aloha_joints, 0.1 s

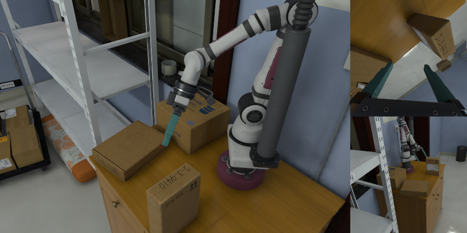R joints -1 -18 144 24 46 -36, 257 96 233, 32 38 -87, -6 92 38, 80. Camera 169 717 768, 8 -80 -59, -99 -10 0
[-0.016, -0.315, 2.513, 0.425, 0.802, -0.629, 1.00]

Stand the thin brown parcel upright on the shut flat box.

[-0.171, -0.327, 2.492, 0.348, 0.778, -0.581, 1.00]
